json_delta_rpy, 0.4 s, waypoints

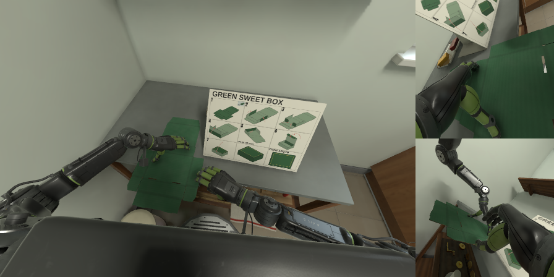R 260 35 896, 33 62 -71, 31 64 70, 52, tips 15 13 124, 21 81 125, 4 81 125, -12 82 122, -28 83 109. L 408 205 816, 2 -1 -100, -48 88 -2, 96, tips 15 37 106, 21 -130 107, 4 -130 108, -13 -131 104, -31 -125 83. Base. Head 5 55. Camera 92 7 1434, 57 5 -82, 9 -100 0

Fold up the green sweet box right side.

{"right": {"position": {"x": 14.2, "y": 21.6, "z": -46.2}, "rotation": {"roll": 0.0, "pitch": 0.0, "yaw": 0.5}, "grip": 0.55, "thumb": {"thumb_x": 0.0, "thumb_y": -0.1, "thumb_z": 0.0}, "index": {"index_x": 0.0, "index_y": 0.2, "index_z": 0.0}, "middle": {"middle_x": 0.0, "middle_y": 0.1, "middle_z": 0.0}, "ring": {"ring_x": -0.1, "ring_y": 0.0, "ring_z": 0.0}, "little": {"little_x": 0.0, "little_y": 0.7, "little_z": -0.4}}, "left": {"position": {"x": -2.9, "y": -0.8, "z": -5.6}, "rotation": {"roll": 0.2, "pitch": 0.7, "yaw": -0.4}, "thumb": {"thumb_x": 1.1, "thumb_y": -3.7, "thumb_z": 3.8}, "index": {"index_x": -0.1, "index_y": 0.7, "index_z": 0.7}, "middle": {"middle_x": 2.3, "middle_y": 4.4, "middle_z": 3.1}, "ring": {"ring_x": 0.1, "ring_y": 0.1, "ring_z": 0.1}, "little": {"little_x": 0.2, "little_y": -0.1, "little_z": -0.1}}, "base": {"forward": 0.2, "left": 0.2, "turn_left": 0.0}}
